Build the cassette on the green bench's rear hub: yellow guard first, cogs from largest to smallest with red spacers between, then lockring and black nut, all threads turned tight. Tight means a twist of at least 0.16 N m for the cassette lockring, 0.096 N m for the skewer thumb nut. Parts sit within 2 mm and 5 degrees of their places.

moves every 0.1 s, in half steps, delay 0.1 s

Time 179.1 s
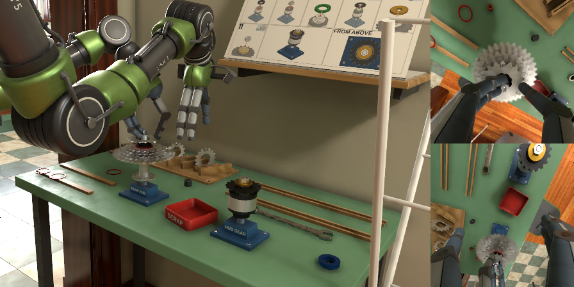C517 R492559480500600500473500404126t500425646i512574647m488574647e447536395 L459569498500600499599500488023t500536645i512500645m488492646e374545457

L501500494500476500500i500502500m500504499
L501500494500474500500t500498500
L503500495500472498500m500505499
L504500493502472500500t500497500i500502499
L504502493502472500500t500497500m500506499
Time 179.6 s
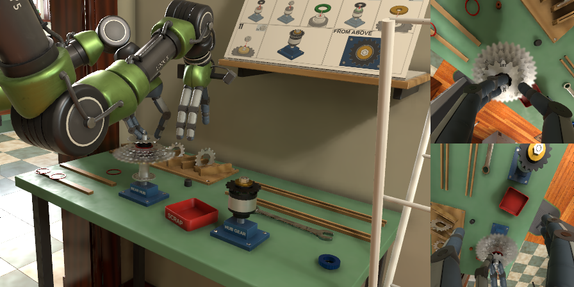C517 R492559480500600500473500404126t500425646i512574647m488574647e447536395 L459569498500600499600500504022t500536645i512501646m488492646e373545455

L504502493500474500500t500496500i500503499m500507498
L503502495500480500500m500508498
L503502495500486500500t500497500
L501502494500496500500m500508498
L501502494500504498500
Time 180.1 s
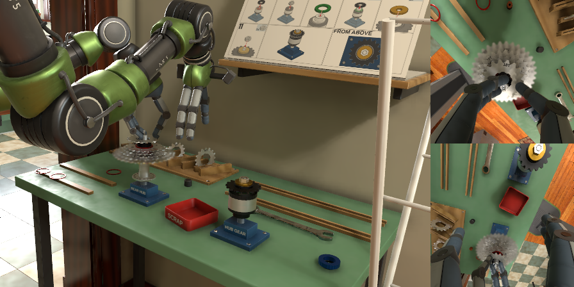C517 R491559481500600500473500404126t500425646i512574647m488574647e447536395 L459569498500600499598501521017t500531645i512502646m488493647e373545455

hold
hold
hold
L501498496
hold
Lt500500499
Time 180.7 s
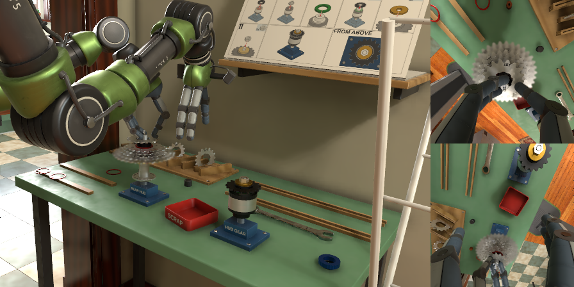C517 R492559481500600500473500404126t500425646i512574647m488574647e447536395 L459569498500600499598500519015t500530645i512503646m488494647e372545454

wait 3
Lt500502500i500497500m500503498
L503500497500500500500t500507501i500483503m500486501
Lt500513502i500463503m500468501
Lt500514501i500459502m500464500
L497500497i500470499m500467498
